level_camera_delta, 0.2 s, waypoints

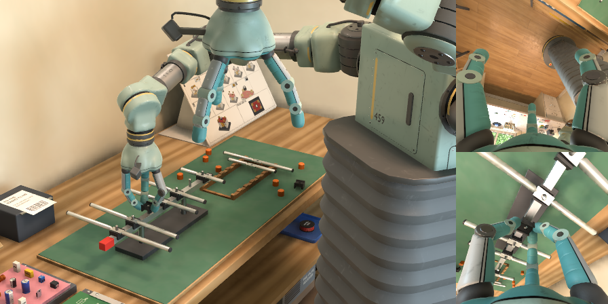R -183 795 1528, 1 100 0, -85 0 53, 16, tips 0 -29 148, 7 6 148, -8 6 147. L 17 371 975, 0 100 0, -38 0 92, 142, tips 0 82 147, 71 -41 147, -71 -41 147. Base. Camera 906, 0 40 92, 100 -1 0

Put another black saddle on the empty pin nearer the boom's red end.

R499508500500500500485t500512496i497493498m503492497 L500500500500500500500 B500500500
